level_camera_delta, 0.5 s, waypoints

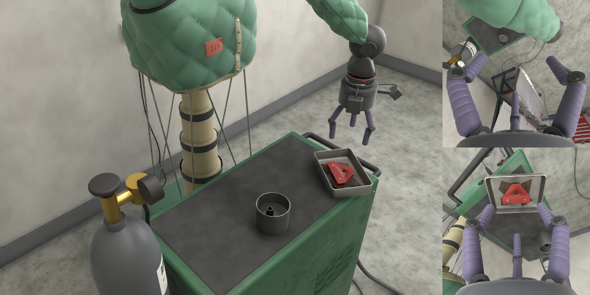R 302 620 841, 0 100 0, 61 0 -79, 80. L 182 167 786, 0 100 0, 75 0 66, 102. Camera 1510, -2 61 79, 100 4 0

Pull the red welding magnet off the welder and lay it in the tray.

done
